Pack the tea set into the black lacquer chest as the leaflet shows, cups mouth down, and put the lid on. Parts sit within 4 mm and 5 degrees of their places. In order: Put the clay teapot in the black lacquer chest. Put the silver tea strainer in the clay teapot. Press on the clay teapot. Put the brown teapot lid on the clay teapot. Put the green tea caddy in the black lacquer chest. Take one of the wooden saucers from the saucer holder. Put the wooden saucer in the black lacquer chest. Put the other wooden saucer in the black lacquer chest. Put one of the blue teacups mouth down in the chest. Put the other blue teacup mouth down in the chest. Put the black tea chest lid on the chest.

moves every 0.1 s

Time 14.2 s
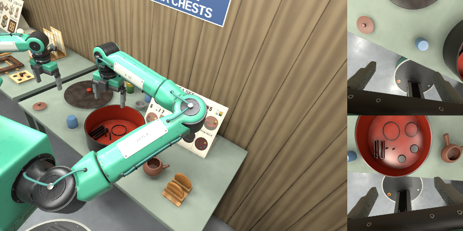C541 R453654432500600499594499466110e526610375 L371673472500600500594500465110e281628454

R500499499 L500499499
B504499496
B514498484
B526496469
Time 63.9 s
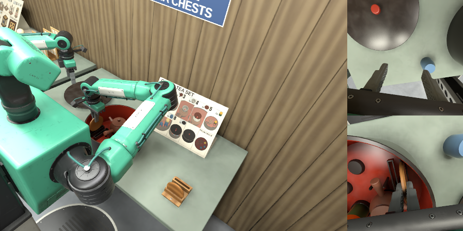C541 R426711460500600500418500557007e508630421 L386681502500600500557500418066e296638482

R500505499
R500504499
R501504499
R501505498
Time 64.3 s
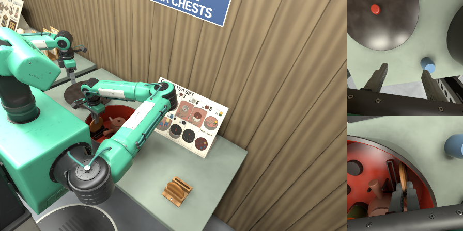C541 R426713460500600500418500557007e507631422 L386681502500600500557500418066e296638482

R501505498
R500505499
R500505499
R500505498
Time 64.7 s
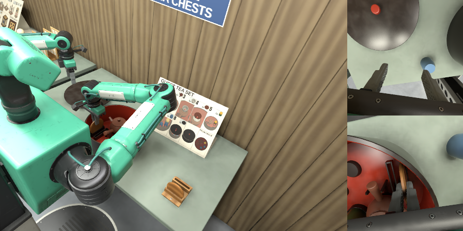C541 R426716460500600500418500557007e507632422 L386681502500600500557500418066e296638482

R501505498
R501504498
R501502499
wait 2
R500499499500500500500
hold
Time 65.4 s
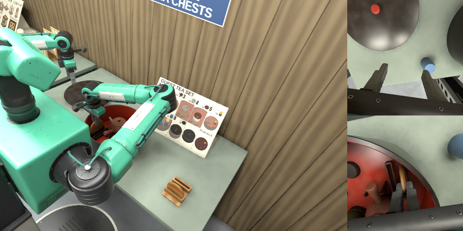C541 R426717460500600500418500557007e507634422 L386681502500600500557500418066e296638482

hold
hold
R500499499500500500510
R500499499500500500508
hold
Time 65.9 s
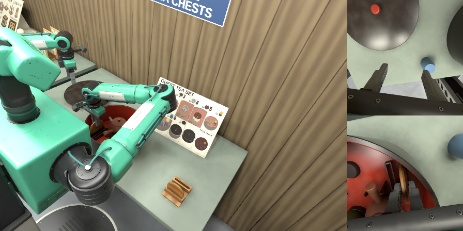C541 R426717460500600500418500557015e507634422 L386681502500600500557500418066e296638482

hold
R501496498
R501485498
R503473496
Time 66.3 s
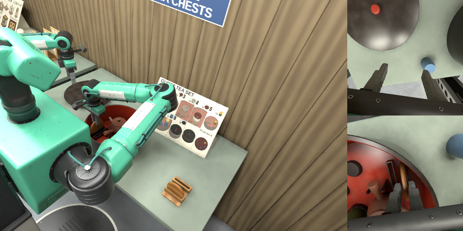C541 R426713460500600500418500557015e508632422 L386681502500600500557500418066e296638482

R510465489
R520463481500498500500
R531471473500489500500
R539482467500481500500
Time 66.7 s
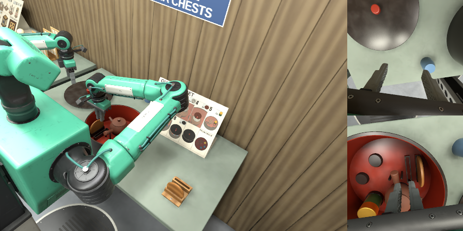C541 R437700451500600500412500548015e517624414 L386681502501600500557500418066e296638482

R542491465500478500500
R542496464500478500500
R542499463500479499500
R542501463499480499500e536500457
